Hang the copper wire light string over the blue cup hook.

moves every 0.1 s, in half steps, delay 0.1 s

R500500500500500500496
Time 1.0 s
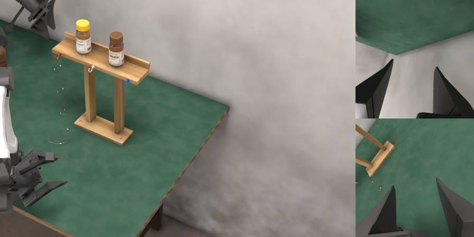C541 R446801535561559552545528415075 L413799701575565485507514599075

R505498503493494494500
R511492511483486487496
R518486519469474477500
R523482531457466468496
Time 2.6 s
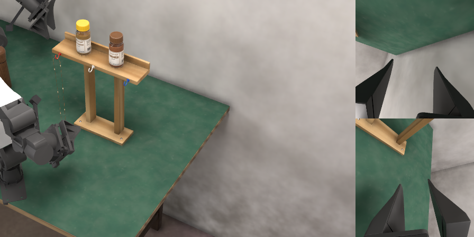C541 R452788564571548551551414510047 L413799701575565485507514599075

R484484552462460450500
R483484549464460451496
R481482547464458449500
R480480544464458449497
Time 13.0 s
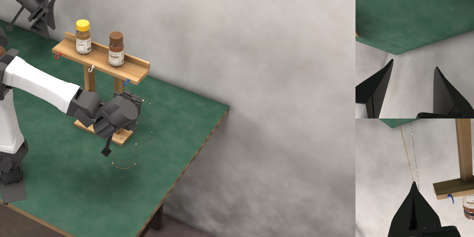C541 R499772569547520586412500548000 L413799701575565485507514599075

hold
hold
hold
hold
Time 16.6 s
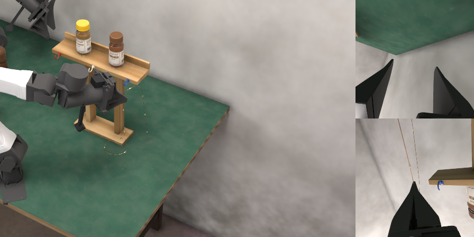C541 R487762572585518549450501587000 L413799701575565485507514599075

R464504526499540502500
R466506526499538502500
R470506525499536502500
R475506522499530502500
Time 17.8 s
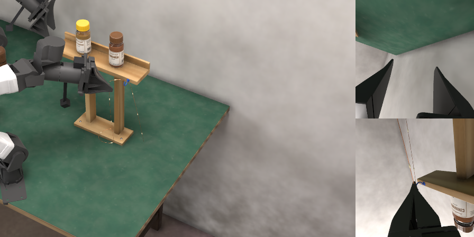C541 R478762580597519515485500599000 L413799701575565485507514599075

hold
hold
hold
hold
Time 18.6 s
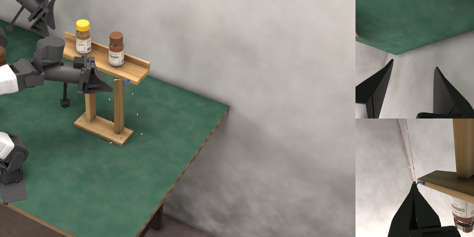C541 R478762580597519515485500599000 L413799701575565485507514599075

hold
hold
hold
hold
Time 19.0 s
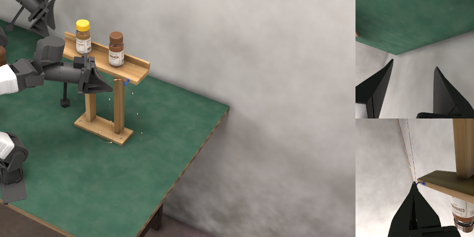C541 R478762580597519515485500599000 L413799701575565485507514599075

hold
hold
hold
hold
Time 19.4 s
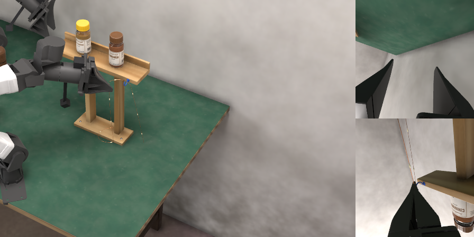C541 R478762580597519515485500599000 L413799701575565485507514599075

hold
hold
hold
hold
R504496499
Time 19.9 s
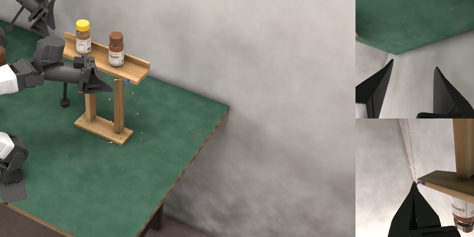C541 R478762580597519515485500599000 L413799701575565485507514599075

R511492499
R515490506
R515496512
R511506513
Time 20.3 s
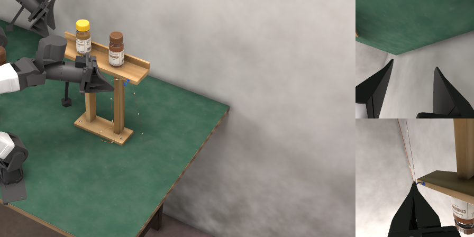C541 R480762581597519515485500599000 L413799701575565485507514599075

R506514508
R503524503
R502532501
R499526502
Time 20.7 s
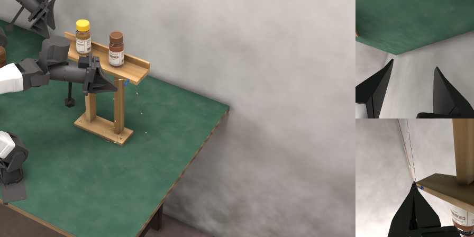C541 R482765582597519514485500599000 L413799701575565485507514599075

hold
hold
hold
hold
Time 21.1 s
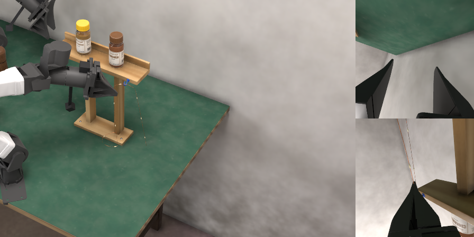C541 R482767582597520514485501599000 L413799701575565485507514599075

hold
hold
hold
hold
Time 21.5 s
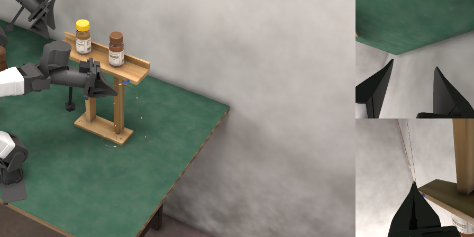C541 R482767582597520514485501599000 L413799701575565485507514599075

hold
hold
hold
hold
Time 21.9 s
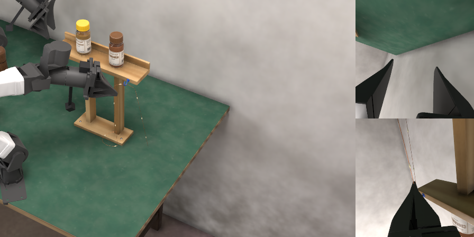C541 R482767582597520514485501599000 L413799701575565485507514599075

hold
hold
hold
hold
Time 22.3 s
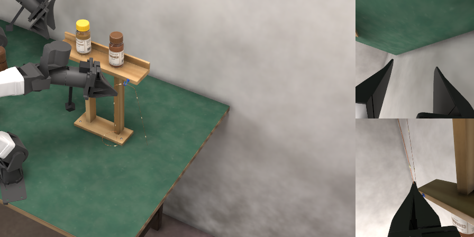C541 R482767582597520514485501599000 L413799701575565485507514599075

hold
hold
hold
hold
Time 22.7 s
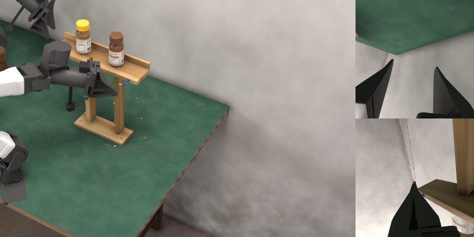C541 R482767582597520514485501599000 L413799701575565485507514599075

hold
hold
hold
hold
R504506501
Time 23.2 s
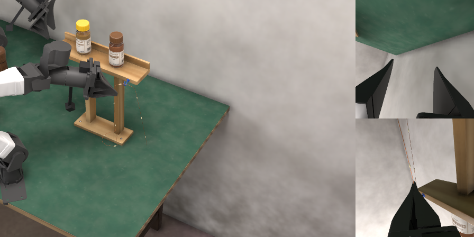C541 R482767582597520514485501599000 L413799701575565485507514599075

R508516500
R510524501
R510526501
R510524501
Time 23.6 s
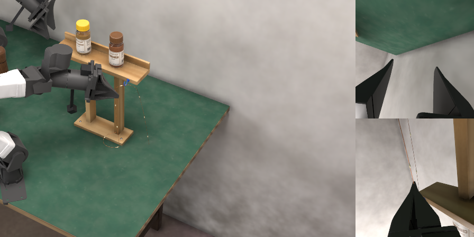C541 R483771582597519514485500599000 L413799701575565485507514599075

R508520500
hold
hold
R500506500
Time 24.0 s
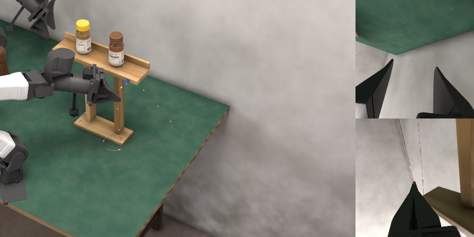C541 R484773582597519514486500599000 L413799701575565485507514599075

hold
hold
hold
hold
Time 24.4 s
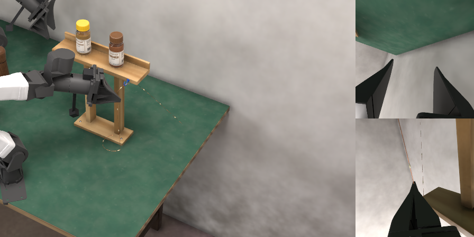C541 R484773582597519514486500599000 L413799701575565485507514599075

hold
hold
hold
hold
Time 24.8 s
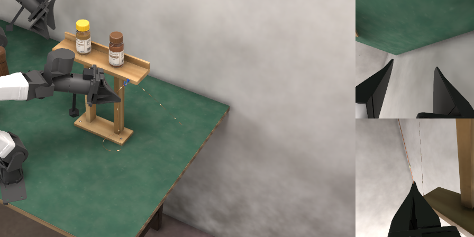C541 R484773582597519514486500599000 L413799701575565485507514599075

hold
hold
hold
hold
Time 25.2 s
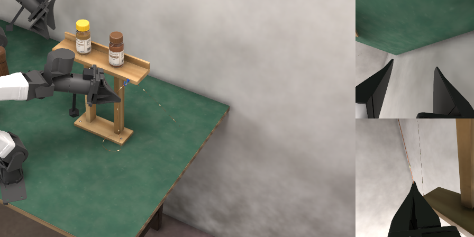C541 R484773582597519514486500599000 L413799701575565485507514599075

hold
hold
hold
hold
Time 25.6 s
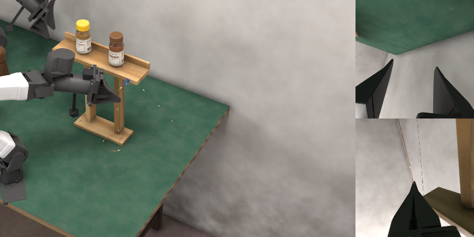C541 R484773582597519514486500599000 L413799701575565485507514599075

hold
hold
hold
hold
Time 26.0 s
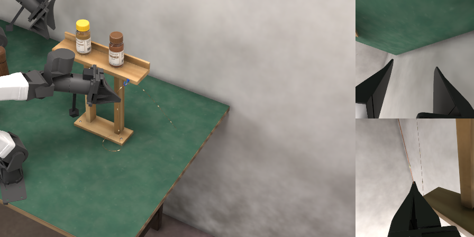C541 R484773582597519514486500599000 L413799701575565485507514599075

hold
hold
hold
hold
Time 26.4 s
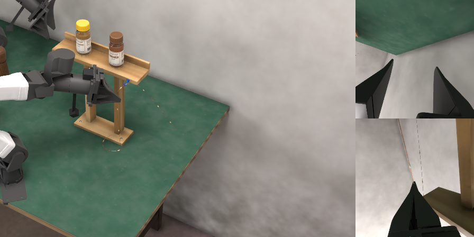C541 R484773582597519514486500599000 L413799701575565485507514599075

R500502500500500500518
hold
hold
hold
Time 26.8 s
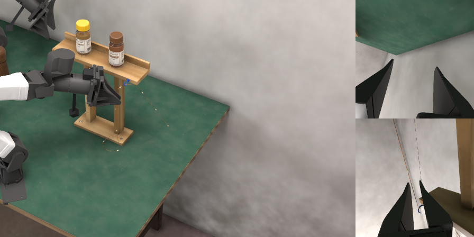C541 R484773582597519514486500599018 L413799701575565485507514599075

R494502498
R476504496
R457504490499500504518
R445502489498500516500
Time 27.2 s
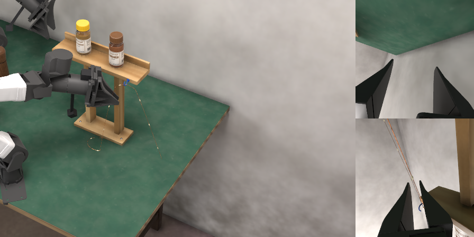C541 R480773582597519514485500599032 L413799701575565485507514599075

R444500485495500526524
R445494481493500533500
R444490479494500536520
R444486479494502536500
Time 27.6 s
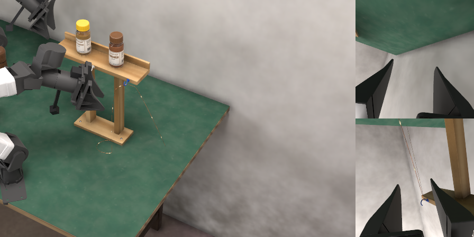C541 R469773578591540513485500599075 L413799701575565485507514599075

R449488482496500532500
R468494489497500520500
hold
R496500499
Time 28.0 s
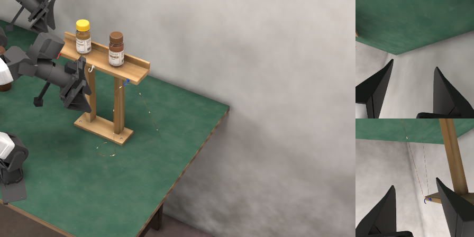C541 R462772576584553512485501599075 L413799701575565485507514599075

hold
R499498502502500501500
hold
hold
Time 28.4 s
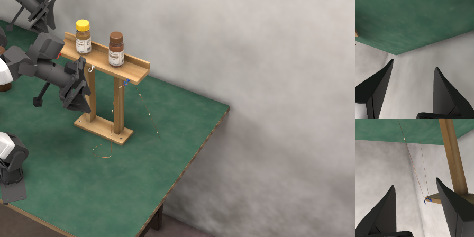C541 R462772576584553512486500599075 L413799701575565485507514599075

hold
hold
hold
hold
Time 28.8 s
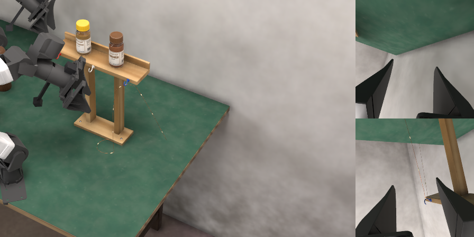C541 R462772576584553512486500599075 L413799701575565485507514599075

hold
hold
hold
hold
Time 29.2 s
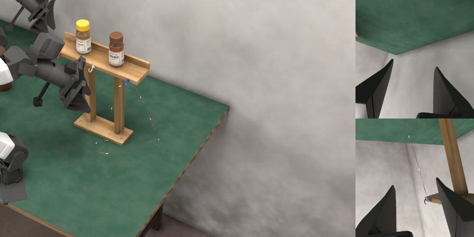C541 R462772576584553512486500599075 L413799701575565485507514599075

hold
hold
hold
hold
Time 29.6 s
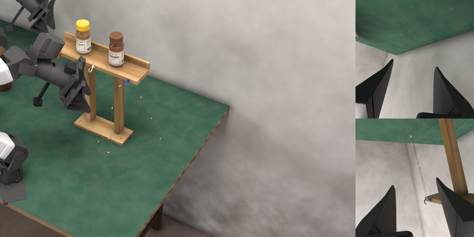C541 R462772576584553512486500599075 L413799701575565485507514599075

hold
hold
hold
hold
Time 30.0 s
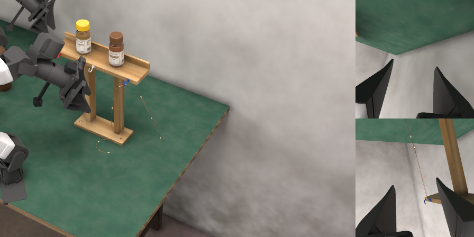C541 R462772576584553512486500599075 L413799701575565485507514599075

hold
hold
hold
hold
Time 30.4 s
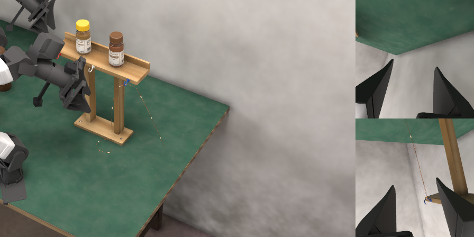C541 R462772576584553512486500599075 L413799701575565485507514599075

hold
hold
hold
hold
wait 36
done
